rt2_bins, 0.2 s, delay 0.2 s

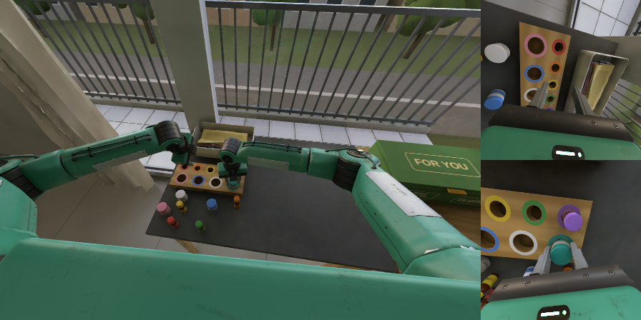R 524 75 51, 0 0 -100, 23 -97 0, 39. L 567 248 153, 37 -3 -93, 93 -4 37, 50. Base. Head 5 52. Camera 130 8 721, 61 5 -79, 9 -100 0

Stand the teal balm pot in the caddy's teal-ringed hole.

0 128 128 125 128 128 128 177 128 128 128 128 128 128 139 128 128 128 128 128
